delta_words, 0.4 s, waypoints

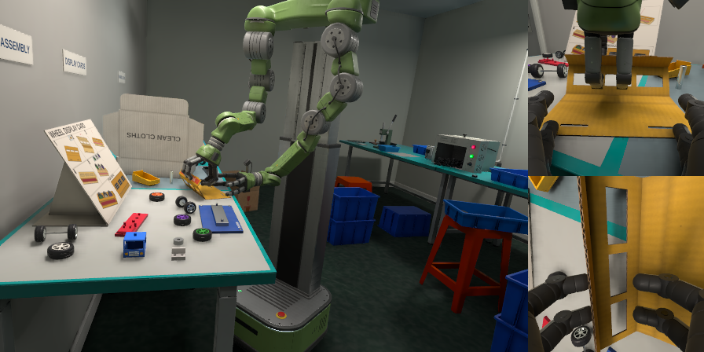R -232 315 1184, -40 88 -26, 74 48 47, 38, tips 19 -30 132, 18 24 130, -18 24 130, -18 -30 132. L -143 333 1253, -84 8 -54, -55 0 84, 126, tips 18 74 147, 18 -74 147, -18 -74 147, -18 74 147. Base. Camera 1159, 2 22 98, 100 -9 0

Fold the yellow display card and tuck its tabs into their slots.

R right 4 away 4 tipright 1 open 10t500497498i500507500m500506500r500496498 L right 2 down 5 near 1 tipaway 0m500502500r500501499 B500500500
